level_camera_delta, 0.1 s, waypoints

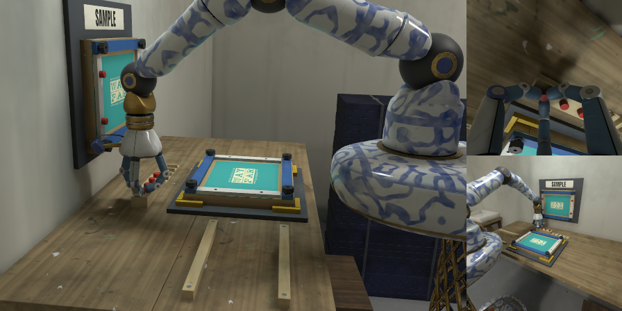R -193 357 955, 0 100 1, 10 -1 99, 10, tips 0 -13 132, 11 6 131, -11 6 132. Base. Camera 384, 1 27 96, 100 -3 0

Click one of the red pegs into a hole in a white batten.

R500480500500500500490t500506495i491495494m509494493 B500501500
